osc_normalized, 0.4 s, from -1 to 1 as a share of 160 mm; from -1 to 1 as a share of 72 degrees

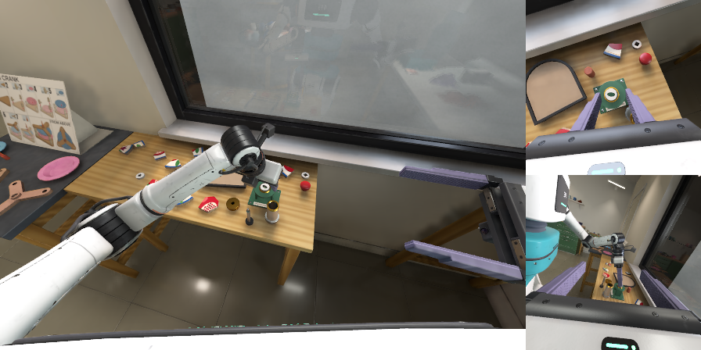R 299 -263 1065, 34 94 -7, 93 -33 19, 128. L 501 -19 876, 36 -20 -91, -44 -90 3, 57. Base. Camera 148 -2 1326, 66 -2 -75, -2 -100 0

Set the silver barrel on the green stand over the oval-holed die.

[0.000, 0.000, 0.000, 0.000, 0.000, 0.000, -1.00, -0.174, -0.042, 0.102, 0.030, 0.151, 0.138, 0.11, 0.000, 0.000, 0.000]
